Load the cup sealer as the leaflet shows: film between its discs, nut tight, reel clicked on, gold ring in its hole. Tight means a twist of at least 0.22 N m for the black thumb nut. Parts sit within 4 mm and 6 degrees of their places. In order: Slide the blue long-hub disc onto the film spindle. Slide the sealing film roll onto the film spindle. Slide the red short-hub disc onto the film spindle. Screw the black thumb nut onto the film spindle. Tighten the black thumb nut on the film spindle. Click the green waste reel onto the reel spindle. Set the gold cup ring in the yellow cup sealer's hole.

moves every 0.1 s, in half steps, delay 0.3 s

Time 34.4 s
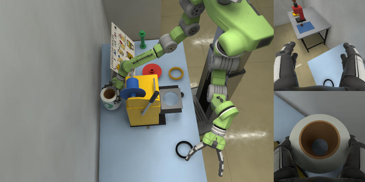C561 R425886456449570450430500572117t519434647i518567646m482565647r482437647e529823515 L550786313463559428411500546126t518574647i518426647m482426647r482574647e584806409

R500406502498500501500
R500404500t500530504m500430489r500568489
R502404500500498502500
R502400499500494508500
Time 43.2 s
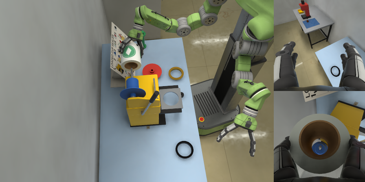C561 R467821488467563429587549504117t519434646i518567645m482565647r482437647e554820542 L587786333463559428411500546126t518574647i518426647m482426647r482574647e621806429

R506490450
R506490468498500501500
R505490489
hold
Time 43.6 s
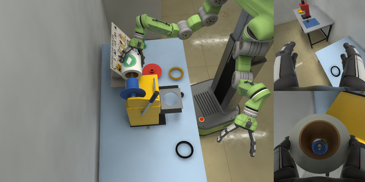C561 R468821474467563430587549504117t519434646i518567645m482565647r482437647e553820536 L587786332463559428411500546126t518574647i518426647m482426647r482574647e621806429

hold
hold
hold
hold
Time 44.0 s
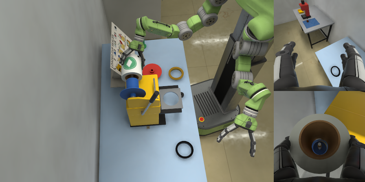C561 R468821473467563429587550504117t519434646i518567645m482565647r482437647e553820535 L588786333463559428411500546126t518574647i518426647m482426647r482574647e621806429

R504492501
R506492501
hold
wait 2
R504494501
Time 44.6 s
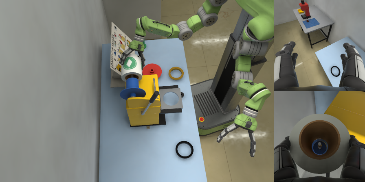C561 R468821473467563429587550504117t519434646i518567645m482565647r482437647e554820535 L587786333463559428411500546126t518574647i518426647m482426647r482574647e621806429

R505492497498502500500
R506492493
R508490492496502499500
R508492492497502497500
R506492493
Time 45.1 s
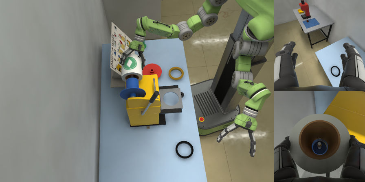C561 R468820472467563430587550503117t519434646i518567645m482565647r482437647e554820534 L587786333463559428411500546126t518574647i518426647m482426647r482574647e621806429

R504492493498502500500
R504492493
R504494491
R504494491
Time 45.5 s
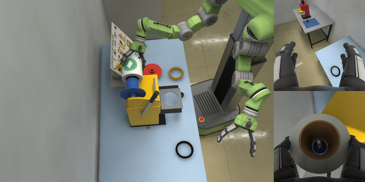C561 R469820470467563430588548502117t519434646i518567645m482565647r482437647e554820533 L588786333463559428411500546126t518574647i518426647m482426647r482574647e621806429

R504492493
R504492493
R505494495
R504494499
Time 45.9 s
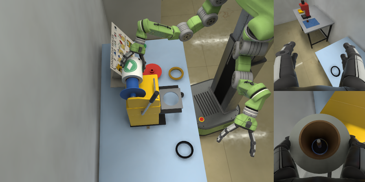C561 R469820467466563430588548501117t519434646i518567645m482565647r482437647e554820532 L587786333463559428411500546126t518574647i518426647m482426647r482574647e621806429

hold
R503492503
hold
R504492501
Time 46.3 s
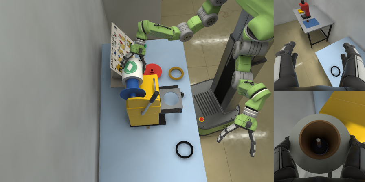C561 R469820466466563430588548501117t519434646i518567645m482565647r482437647e554820532 L587786333463559428411500546126t518574647i518426647m482426647r482574647e621806429

R503494495
R504494484
R505492472
R505492462
R507494456
R507492456
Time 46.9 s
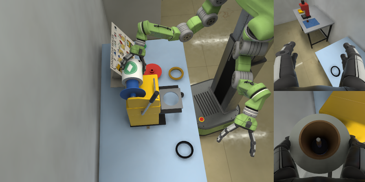C561 R469820463466563430588548501117t519434646i518567645m482565647r482437647e553819530 L587786333463559428411500546126t518574647i518426647m482426647r482574647e621806429

R506492458
R507492463
R507492473
R507492481i500459503m500426487
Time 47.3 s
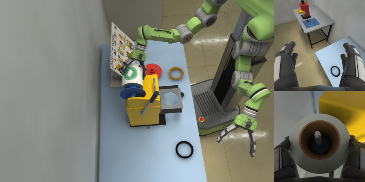C561 R470820451466563430588548501117t519434646i518567645m482565647r482437647e552817525 L587786332463559428411500546126t518574647i518426647m482426647r482574647e621806429

R507490489
R507490496
hold
hold
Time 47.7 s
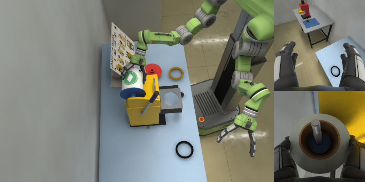C561 R470820446466563430588548501117t519434646i518566645m482565647r482437647e552817522 L587786332463559428411500546126t518574647i518426647m482426647r482574647e621806429

R505492503
hold
hold
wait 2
R506496501500500500500t500513503i500479504m500461502r500538501
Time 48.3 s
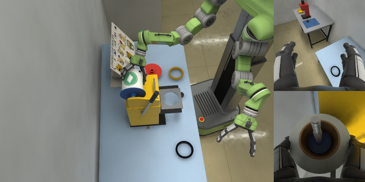C561 R470820446466563430588548501117t519434646i518566645m482565647r482437647e551816522 L587786333463559428411500546126t518574647i518426647m482426647r482574647e621806429

Rt500499500i500500501m500500501r500500501
R508494500i500500501m500501500r500499500
Rt500499500i500500501m500501500r500499500
R505500503t500499501i500500501m500501500r500498500
R503504505502500500500t500498500i500501500m500503500r500497500
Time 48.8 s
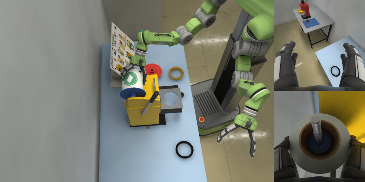C561 R470820445467563430588548501122t519432646i518570645m482567647r482435648e551816522 L587786333463559428411500546126t518574647i518426647m482426647r482574647e621806429

Rt500493499i500508499m500509498r500491499
Rt500488496i500512497m500513495r500487496
Rt500488495i500509497m500510496r500489496
R501500502t500492495
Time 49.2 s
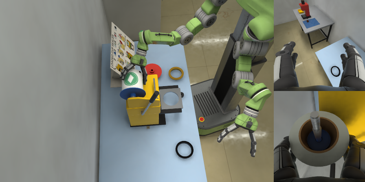C561 R470819445466563430587549502126t519427645i518572645m482571647r482431647e551816522 L588786333463559428411500546126t518574647i518426647m482426647r482574647e621806429

Rt500499499r500497498
Rt500503502
hold
hold
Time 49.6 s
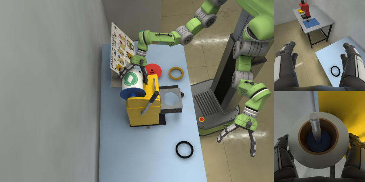C561 R470820445466563430587549502126t519415640i518581643m482581643r482420643e551816522 L588786332463559428411500546126t518574647i518426647m482426647r482574647e621806429

hold
hold
Rt500501500
hold
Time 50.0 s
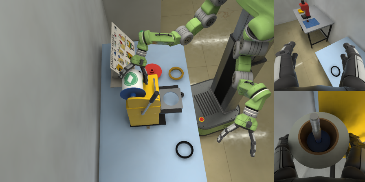C561 R470820446466563430587549502126t519419643i518581642m482581643r482420643e551816522 L588786333463559428411500546126t518574647i518426647m482426647r482574647e621806429

R501500504
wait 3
R504492509t500505503i500495503m500493503r500505503
R508486516t500511504i500490504m500488504r500510504
R514476528t500511503i500489503m500488503r500511503
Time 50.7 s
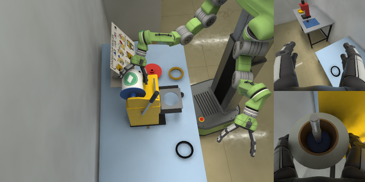C561 R470820446466563430587549502126t519419643i518581642m482581643r482420643e551816522 L588786333463559428411500546126t518574647i518426647m482426647r482574647e621806429

R517466539498500500500t500508502i500490502m500490502r500510502
R521458550i500490500m500489500r500510500
R525456560t500502500i500487500m500488500r500512500
R527470566500502498500t500504500i500488500m500489500r500512500
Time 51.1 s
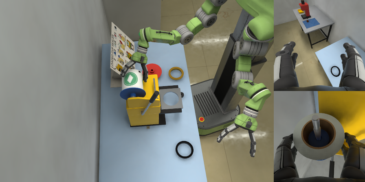C561 R473815451466563430587549501122t519431647i518569646m482568647r482431646e553817525 L588786332463559428411500546126t518574647i518426647m482426647r482574647e621806429

R528494571500504498500t500509500i500487500m500489500r500512500
R529524575500506498500t500510500i500487500m500489500r500512500
R527552576500510498500t500510499i500487500m500489499r500512500
R526572572506510493500t500509499i500487500m500489500r500512500
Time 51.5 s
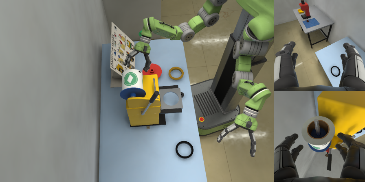C561 R478810465465563430588548499101t519437647i518554646m482554647r482446647e557818531 L588786333463559428411500546126t518574647i518426647m482426647r482574647e621806429

R525580566513510491500t500509500i500488500m500488500r500512500
R524586561520508486500t500509500i500489500m500488500r500512500
R525590558525508481500t500510500i500495500m500495500r500505500
R524590553528508478500t500510500i500496500m500495500r500505500
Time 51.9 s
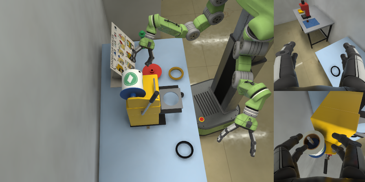C561 R484826482463569438590544495070t519451647i518537646m482538647r482462647e568825538 L588786333463559428411500546126t518574647i518426647m482426647r482574647e621806429

R524590553530506478500t500511500
R524590553530506478500t500503500i500494499m500494499r500506499
R524592555530508478500t500514497i500476494m500476494r500524494
R524592553530508478500t500504500i500500501m500500501r500500501
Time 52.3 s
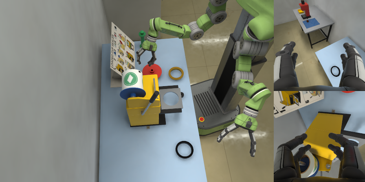C561 R489844493470583453595532497054t519463647i518532646m482532647r482468647e573828540 L588786333463559428411500546126t518574647i518426647m482426647r482574647e621806429

R524590553530506478500t500511498i500491498m500491498r500509498
R522590553529506480500t500497501i500512502m500512502r500488502
R522590553529508480500t500497501r500492501
R523584549527508482500i500509502
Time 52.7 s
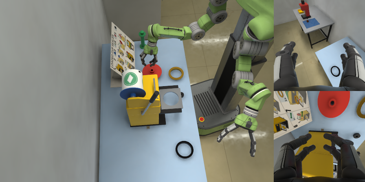C561 R494868506485596477599515498032t519474645i518521645m482521645r482479645e575829540 L588786333463559428411500546126t518574647i518426647m482426647r482574647e621806429

R520576544525506483500
R515556532517504488500
R511534521512502493500
R505516512
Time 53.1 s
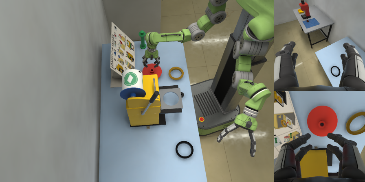C561 R499884516496600494600503495045t519469646i518530647m482530646r482470646e575831540 L588786333463559428411500546126t518574647i518426647m482426647r482574647e621806429

hold
R502498500500500500500
hold
R501500502t500503500i500497500m500498500r500503500
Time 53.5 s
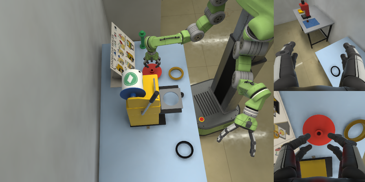C561 R500889519500600500600500494046t519469646i518531647m482531646r482470646e574832540 L588786333463559428411500546126t518574647i518426647m482426647r482574647e621806429

R500510502t500505500i500495500m500496500r500505500
R500524500i500495500
R500540500500502500500t500505500i500495500m500496500r500505500
R500552500t500504500i500496500m500496500r500504500
R500554500m500496500
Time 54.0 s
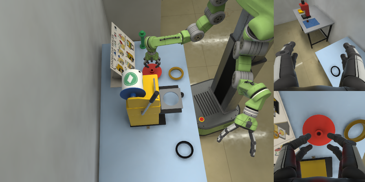C561 R500892519500600500600500494037t519473646i518527647m482528646r482473646e574832540 L588786333463559428411500546126t518574647i518426647m482426647r482574647e621806429

R500548500t500503499i500495499m500496499r500504499
R501538502t500509497i500486496m500487497r500513496
R501526502t500501500i500498500m500499500r500502500
R501516502t500497501i500504501m500502501r500496501
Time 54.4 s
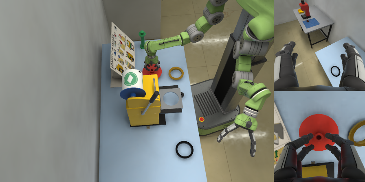C561 R499903518501600500600499493029t519478646i518522646m482523646r482478646e573833540 L588786333463559428411500546126t518574647i518426647m482426647r482574647e621806429

R504510501m500505502r500493502
hold
hold
R500498502
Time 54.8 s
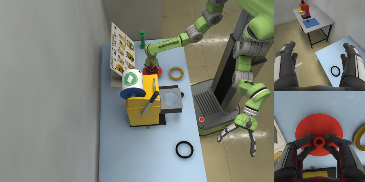C561 R500907519500600500600500493025t519479646i518520646m482521646r482480646e573834540 L588786333463559428411500546126t518574647i518426647m482426647r482574647e621806429

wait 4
R500500500
hold
hold
hold
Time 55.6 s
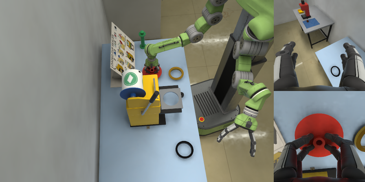C561 R499908518500600500600500493029t519478646i518522646m482522647r482477646e573834540 L588786333463559428411500546126t518574647i518426647m482426647r482574647e621806429

Rt500504500i500496500m500495500r500504500
hold
Rt500504500i500495500m500495500r500505500
Rt500504500i500495500m500495500r500504500
Rt500504500i500496500m500495500r500504500
Rt500504500i500495500m500495500r500505500
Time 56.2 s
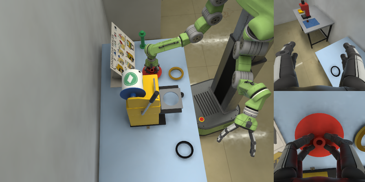C561 R499908518500600500600500493022t519481646i518519646m482518647r482481646e573834539 L588786333463559428411500546126t518574647i518426647m482426647r482574647e621806429

Rt500504500i500495500m500498500
Rt500499500i500495500m500500499r500502500
Rt500505498i500492497m500490496r500508497
Rt500511495i500484492m500481492r500517493
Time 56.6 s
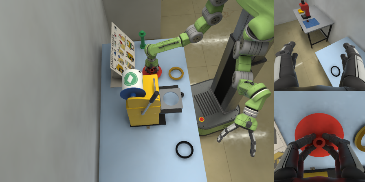C561 R499908518500600500600500493013t519485646i518514647m482514647r482485647e573834539 L588786333463559428411500546126t518574647i518426647m482426647r482574647e621806429

Rt500512495i500484492r500517492
Ri500486493
Ri500486493
Ri500486493m500483493r500516493
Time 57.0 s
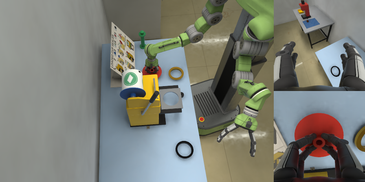C561 R499908518500600500600500493009t519487646i518511646m482512646r482487646e573834539 L588786333463559428411500546126t518574647i518426647m482426647r482574647e621806429

Ri500485493m500483492
Rt499510496r500517492
Ri500485493m500482492r500518492
R502494500i500484492
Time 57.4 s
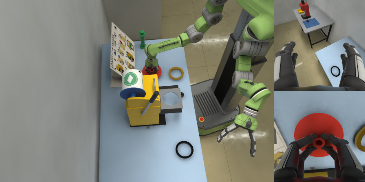C561 R499908518500600500600500493006t519488645i518510645m482511646r482487646e573834539 L588786333463559428411500546126t518574647i518426647m482426647r482574647e621806429

R502484500t499511495m500481491r500519491
R500468500i500483492
R500452500498500500500r500520491
R495438495490502498500t499512495i500481491m500479490r500521490
R484426490478502497500t499513494i500480490m500478489r500523489
